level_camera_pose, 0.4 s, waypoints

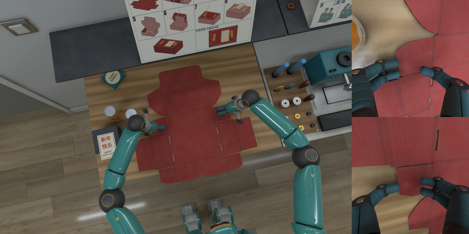R 240 1182 239, -25 97 -5, -95 -26 -20, 38, tips 0 -30 131, 12 25 131, -12 25 131. L -103 1183 153, 24 97 2, 97 -24 7, 38, tips 0 27 130, 12 -29 132, -12 -27 131. Base. Camera 1193, 0 98 18, 100 0 0
R560795310475597495405474480038t500500500i500500500m500500500 L474796288524597502597476507038t500500500i500500500m500500500 B500500500

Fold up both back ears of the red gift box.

R554784308474596495406473480024t500504499 L480784290525597503596475509025t500499500i500505498m500501500
